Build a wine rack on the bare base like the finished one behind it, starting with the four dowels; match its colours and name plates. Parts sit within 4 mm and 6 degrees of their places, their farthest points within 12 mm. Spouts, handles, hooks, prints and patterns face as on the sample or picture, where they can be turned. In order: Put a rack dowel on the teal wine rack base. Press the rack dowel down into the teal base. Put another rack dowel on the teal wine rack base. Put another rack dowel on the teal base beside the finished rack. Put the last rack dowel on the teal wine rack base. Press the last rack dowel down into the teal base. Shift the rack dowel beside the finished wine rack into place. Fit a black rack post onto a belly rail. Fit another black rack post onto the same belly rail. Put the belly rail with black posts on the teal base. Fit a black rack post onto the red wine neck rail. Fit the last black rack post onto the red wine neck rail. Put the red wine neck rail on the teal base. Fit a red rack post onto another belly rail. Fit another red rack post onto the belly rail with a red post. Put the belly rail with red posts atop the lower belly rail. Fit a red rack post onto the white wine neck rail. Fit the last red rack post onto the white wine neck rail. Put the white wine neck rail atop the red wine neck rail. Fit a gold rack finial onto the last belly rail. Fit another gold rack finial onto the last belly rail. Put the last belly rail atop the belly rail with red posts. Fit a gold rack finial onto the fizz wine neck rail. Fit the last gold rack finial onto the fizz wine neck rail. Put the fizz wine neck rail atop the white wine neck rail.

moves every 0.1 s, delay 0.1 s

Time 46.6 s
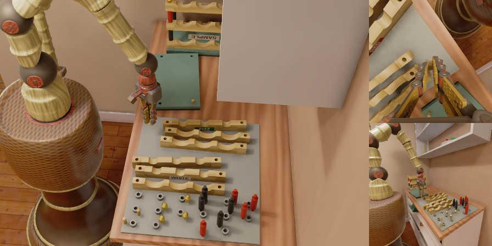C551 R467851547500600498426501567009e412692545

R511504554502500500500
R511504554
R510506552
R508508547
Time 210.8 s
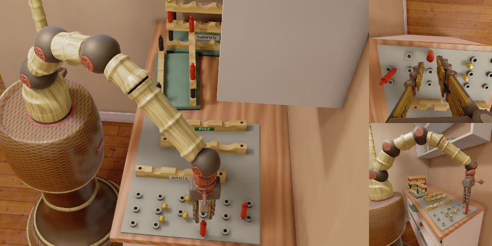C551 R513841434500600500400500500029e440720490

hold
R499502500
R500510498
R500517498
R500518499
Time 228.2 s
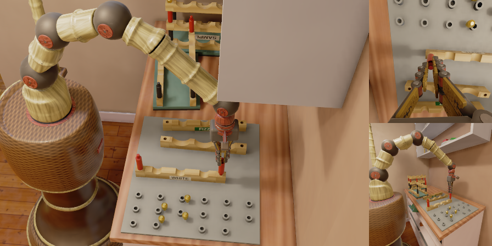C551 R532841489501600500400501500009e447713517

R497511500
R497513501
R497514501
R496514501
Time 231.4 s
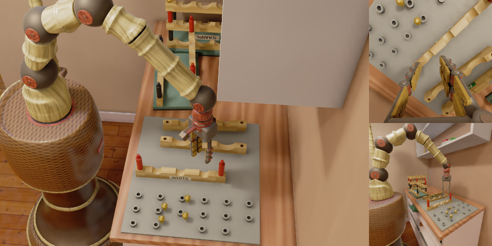C551 R513838491501600500435500576042e435703520

R483513502500519501500
R484513502501519501500
R485513502501518500500
R484513501500518500500
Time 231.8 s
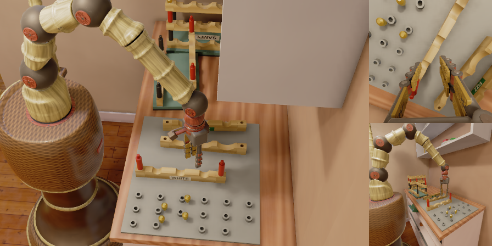C551 R507844491500600501459500591042e433704520

R483513501500519500500
R484514502500519500500
R485514502500519500500
R485514501500519500500
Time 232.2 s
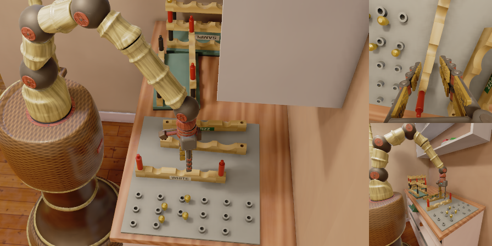C551 R500850492500600500486500599042e433704519

R486512501500517500500
R487510501500514500500
R492505501500509500500
hold
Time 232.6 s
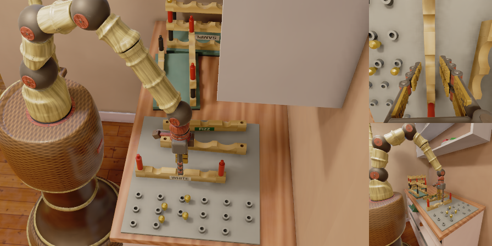C551 R495856493500600500509500600042e432706518

R500498500
hold
R499500500
R499506499
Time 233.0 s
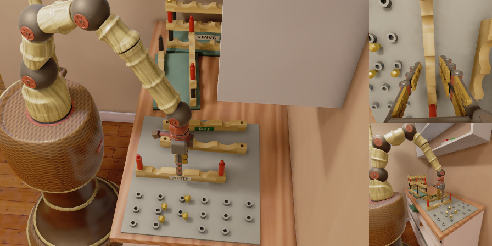C551 R495856493500600500511500599042e432706518

R499513499
R499519499
R499521500
R498520500
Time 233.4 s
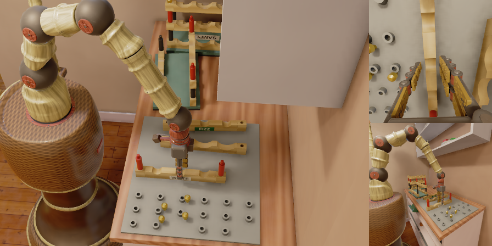C551 R495863492500600500510500599042e435709517

R498516501
R499508500
R500501500
hold
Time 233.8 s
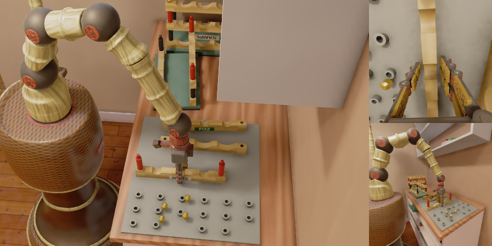C551 R495869492500600500510500599042e439713515

R498498500500500500460
R499498500500500500460
R499498500500500500460
hold
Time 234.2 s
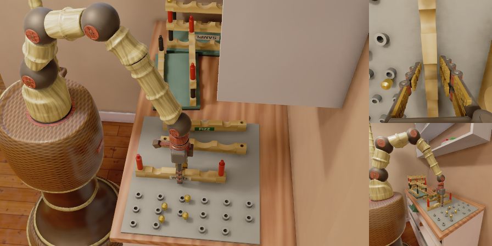C551 R495869492500600500510500599042e439713515

hold
R499499500500500500462
hold
hold
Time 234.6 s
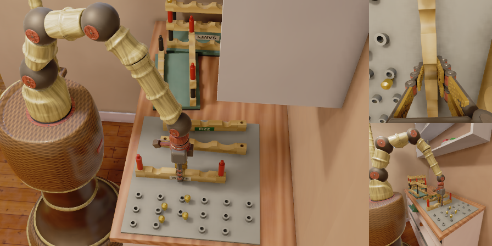C551 R495869492500600500510500599026e439713515

hold
hold
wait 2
R499489500
R499480501
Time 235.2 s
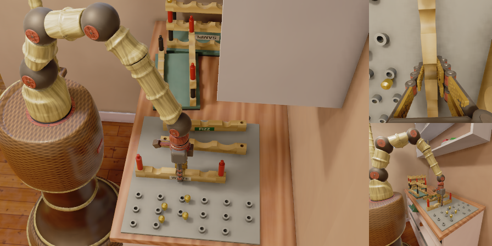C551 R495869492500600500510500599025e439713515

R500473501500501499500
R498473505500503500500
R495471517500508500500
R493470530500512500500
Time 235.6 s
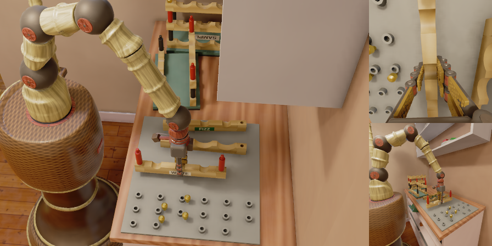C551 R494860493500600500512500599025e434707518

R490471542500514500500
R489474548501515501500
R489477551501516501500
R489479552501516500500
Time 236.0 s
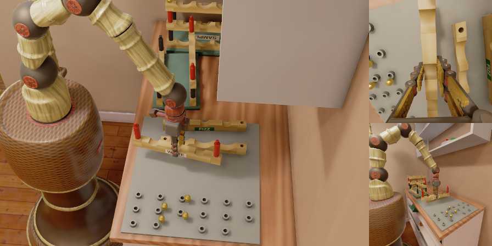C551 R491848509500600499532501595025e425699528

R488481553501516500500
R487481553502516500500
R488482553502516500500
R488483553502516500500
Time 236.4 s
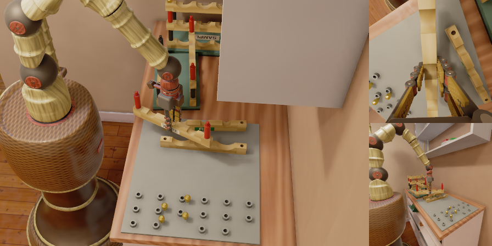C551 R487841532500600499554501584025e417693539

R488483554501516500500
R487482553501516501500
R488482553502516501500
R488482553502516500500
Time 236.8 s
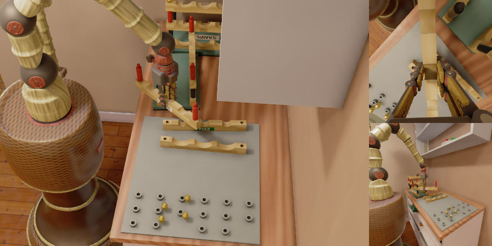C551 R482834555500600498573501569025e409689547

R488482553502516500500
R487482553501516500500
R488482554501516500500
R488482554502517500500e494502513
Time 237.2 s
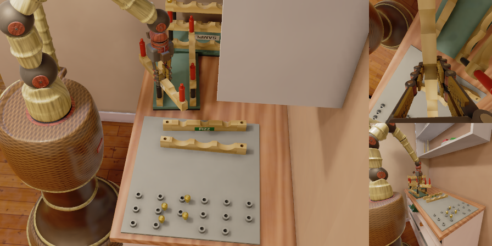C551 R477827577501600499587500549025e403686553

R488483554502517501500
R488483553502516501500
R489483554501516500500
R488485554501516500500
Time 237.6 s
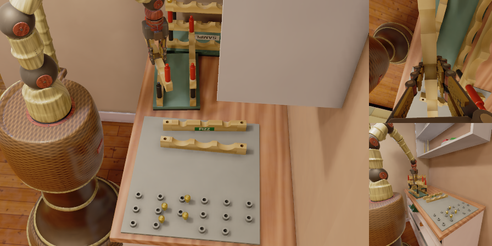C551 R472820600500600499596500527025e400686559

R487489555501516500500
R488494555502515500500
R489504550502510501500
R491513542
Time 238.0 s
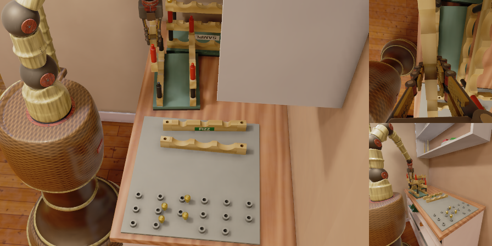C551 R468816624501600499600499503025e401688567

R494518526
R497518512
R499510502
R499502499
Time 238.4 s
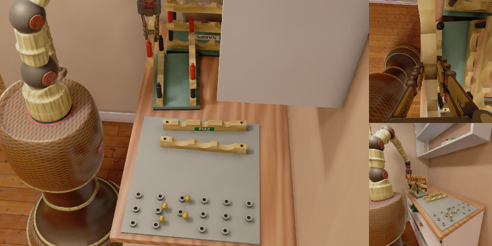C551 R465824636500600500600500500025e405692576

hold
hold
R503501493e507497504
R507503485
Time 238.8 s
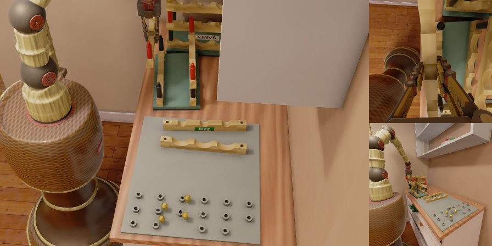C551 R465825636500600500600500500025e406692576

R511505477
R512507471
R512506472
R510507476499500499500
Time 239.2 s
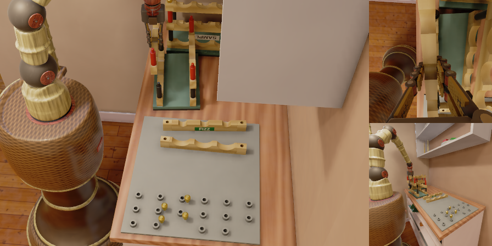C551 R470828628499600501600501500025e408691574

R506509485
R503510493
R500508498
R499506499
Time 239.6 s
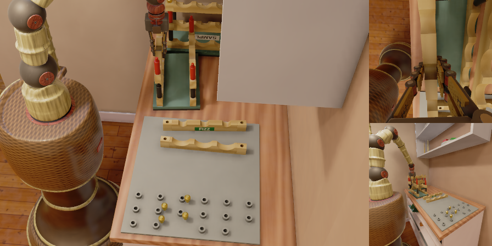C551 R473832621500600500600500500025e411692573

R498504498
R498504498
R499504499
R498505499
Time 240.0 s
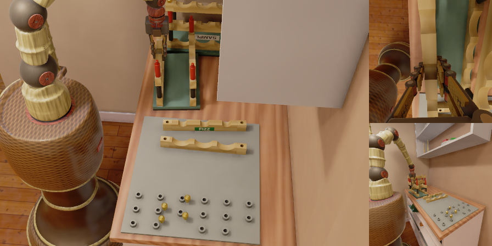C551 R473835620500600500600500500025e412693574

R498503499
hold
hold
hold
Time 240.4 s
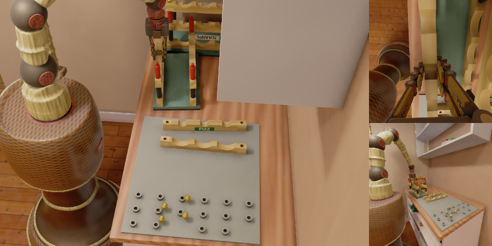C551 R473837620500600500600500500025e413694574

hold
hold
hold
R498498498
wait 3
R500500499
R500502500
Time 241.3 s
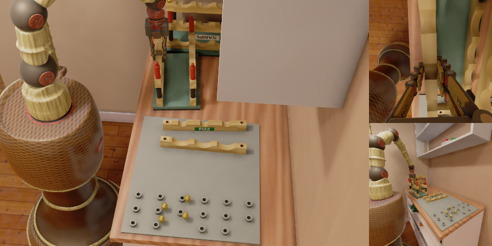C551 R473837620500600500600500500025e413694574

R499505499
R498507499
hold
hold
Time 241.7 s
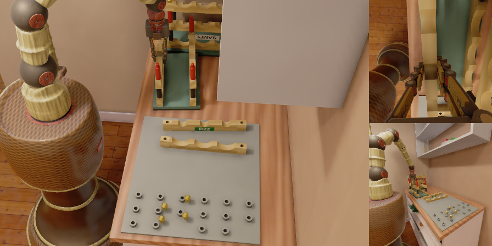C551 R473839620501600500600499500025e414695575

R498501499
R499499499500501501510
R499499499500501500509
hold
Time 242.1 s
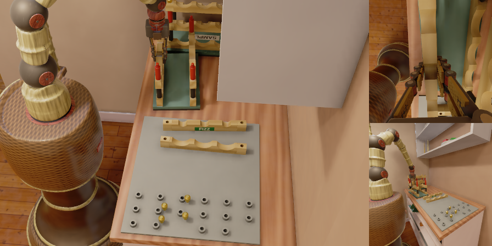C551 R473839620500600500600500500025e414695575

R498498499500500500500
hold
hold
R499497499500500500503
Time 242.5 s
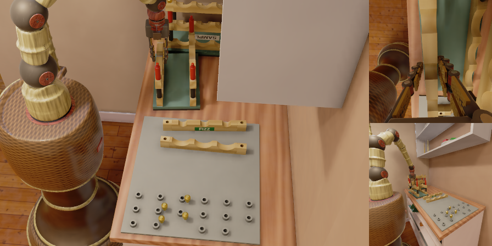C551 R473839620500600500600500500035e414695575

R499489499
R499478499
R499463499
R499452497
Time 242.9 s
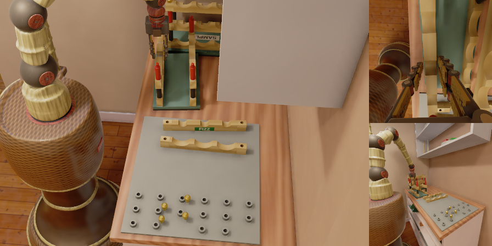C551 R473833620500600500600500500035e412693573

R499445492
R501445486
R503449476
R505457466
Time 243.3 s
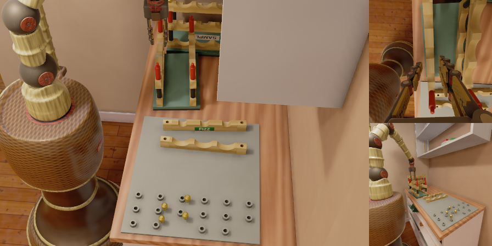C551 R474811616501600500600499500038e403685565

R507471455
R508485448
R509498445
R510507444
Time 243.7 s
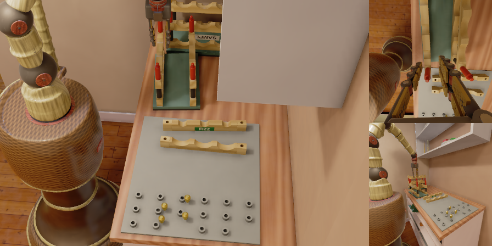C551 R477801597500600501600500500038e395681555

R509514445
R509517446
R508519445
R508519445
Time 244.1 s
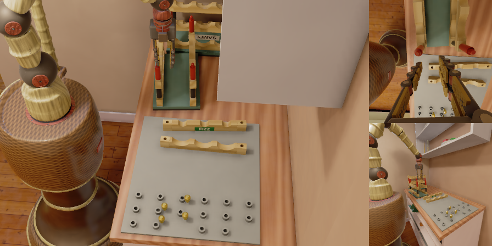C551 R481807575500600501600500500038e396681550

R509519446
R509519446
R508520446
R508519445
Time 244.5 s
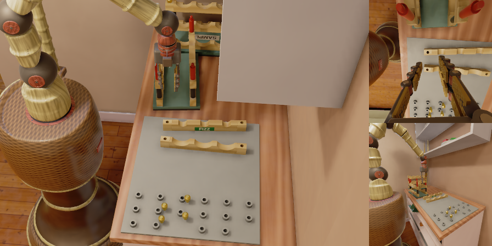C551 R485815552499600501600501500038e401683546

R509519445
R509519446
R508520446
R508520446
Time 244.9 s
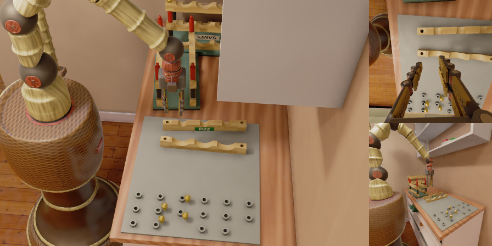C551 R489824530499600501600501500038e408686540

R509519446
R509519446
R508519446
R508520445
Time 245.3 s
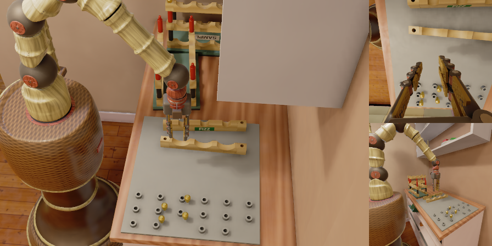C551 R493832507500600501600500500038e418691530

R508520446
R508521447
R508523448
R508525449
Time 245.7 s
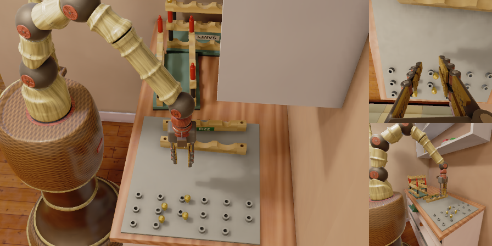C551 R497841485500600501600500500038e427699519

R508528453
R507529460
R504525473
R501519486
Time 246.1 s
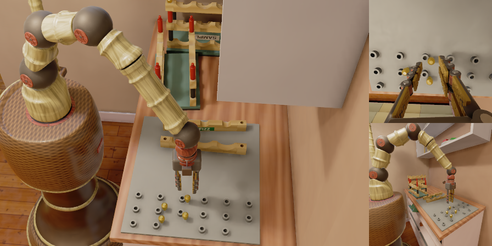C551 R501853466499600502600501500038e435709506

R499510496498499499500
R499503500
hold
hold
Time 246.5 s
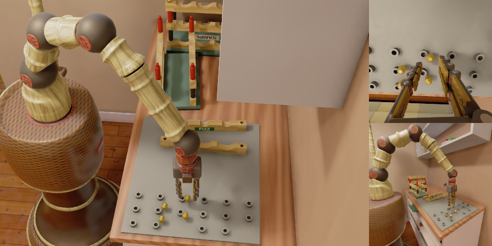C551 R501857464500600500600500501038e437713503

hold
hold
R500498502
R500498502
R500499502
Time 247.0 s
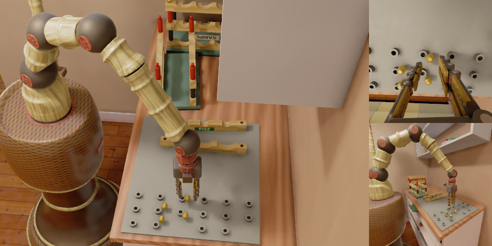C551 R501857464500600500600500501038e437713503

hold
hold
hold
R498506503
R498514506
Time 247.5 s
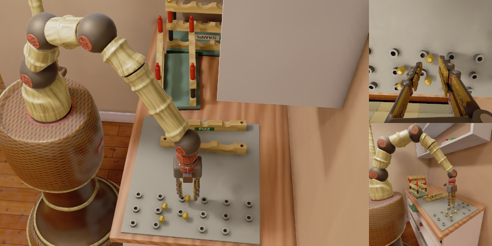C551 R501857465500600500600500501038e437713503

R498518506
R499516503
R499509501
hold
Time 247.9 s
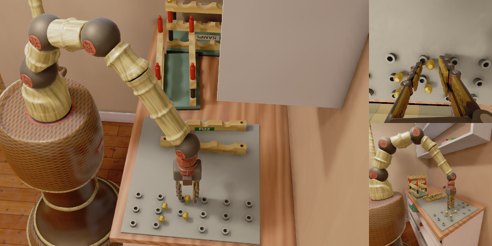C551 R501864466500600500600500501038e440717503

hold
R499498500500500500462
R499498500
hold
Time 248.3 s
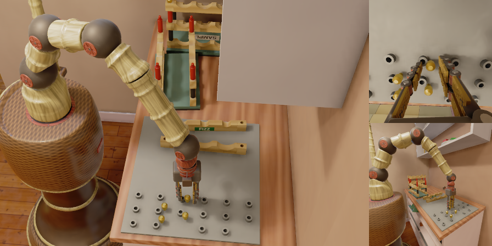C551 R501865466500600500600500501038e440717502

R499498501
hold
hold
hold
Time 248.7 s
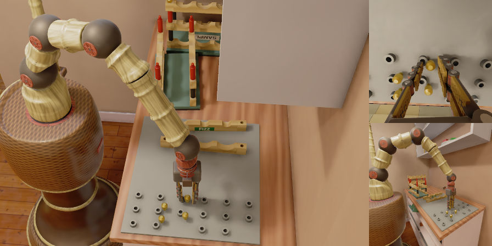C551 R501865466500600500600500501030e440717502

hold
hold
hold
hold
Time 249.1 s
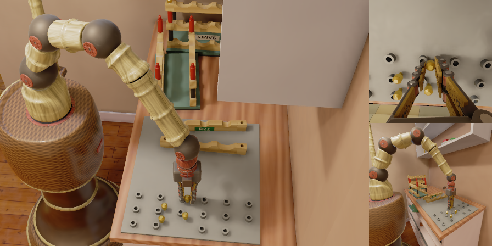C551 R501865466500600500600500501020e440717502

hold
R499490501
R500482502
R504479505
R509482511
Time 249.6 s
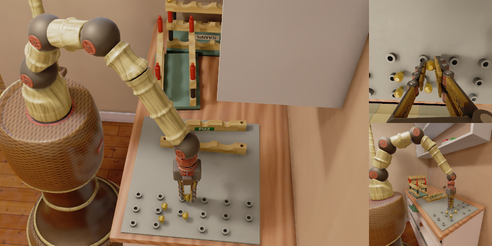C551 R501862466500600500600500501020e439715503

R520486521
R529487531
R535489537
R536489539
